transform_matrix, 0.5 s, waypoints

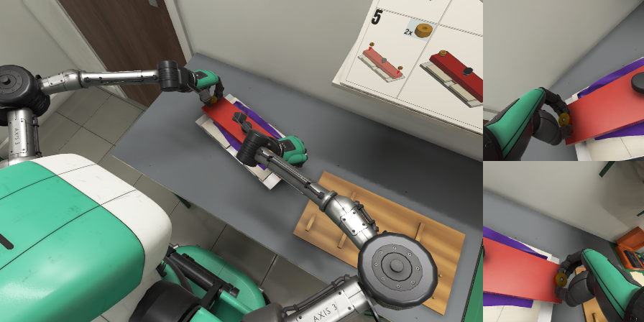R 532 -110 67, -1 1 -100, 87 -50 -1, 21, tips 14 28 124, 24 65 125, 5 63 125, -10 41 56, -22 41 51. L 614 195 68, 0 1 -100, -99 11 0, 21, tips 15 -28 124, 23 -63 125, 6 -65 126, -9 -41 57, -21 -40 52. Base. Camera 205 -245 783, 33 31 -89, 52 -85 -10
right matrix: 0.500 0.866 -0.007 0.532 0.866 -0.500 0.012 -0.110 0.007 -0.012 -1.000 0.067; gripper: 0.021; thumb: 0.014 0.028 0.124; index: 0.024 0.065 0.125; middle: 0.005 0.063 0.125; ring: -0.010 0.041 0.056; little: -0.022 0.041 0.051
left matrix: -0.107 -0.994 0.001 0.614 -0.994 0.107 0.011 0.195 -0.011 0.001 -1.000 0.068; gripper: 0.021; thumb: 0.015 -0.028 0.124; index: 0.023 -0.063 0.125; middle: 0.006 -0.065 0.126; ring: -0.009 -0.041 0.057; little: -0.021 -0.040 0.052
base: 0.000 0.000 0.000

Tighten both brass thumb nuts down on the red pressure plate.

right matrix: 0.978 0.209 -0.009 0.532 0.209 -0.978 0.003 -0.109 -0.009 -0.005 -1.000 0.068; gripper: 0.006; thumb: 0.017 0.046 0.119; index: 0.023 0.056 0.122; middle: 0.005 0.056 0.122; ring: -0.011 0.043 0.055
left matrix: -0.804 -0.594 0.007 0.615 -0.594 0.804 0.000 0.197 -0.005 -0.004 -1.000 0.070; gripper: 0.006; thumb: 0.015 -0.046 0.119; index: 0.022 -0.054 0.122; middle: 0.005 -0.054 0.122; ring: -0.010 -0.042 0.056; little: -0.021 -0.041 0.052
